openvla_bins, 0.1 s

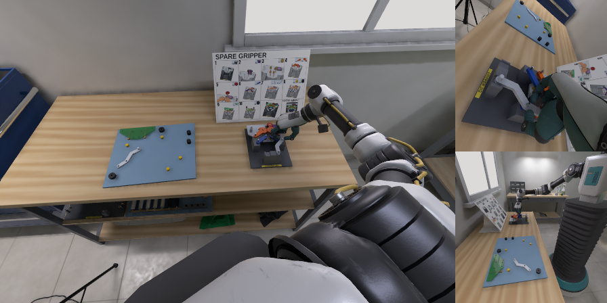R 220 -52 823, -7 60 80, -99 -16 4, 7, tips 18 31 106, 19 61 108, 7 44 63, -10 42 56, -22 42 51. Base. Head -31 53. Camera 1493, 0 -59 -80

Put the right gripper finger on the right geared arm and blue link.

125 125 122 128 128 128 25 128 128 128 128 128 128 128 128 130 128 128 128 128 127 129 128 128 128 128 128
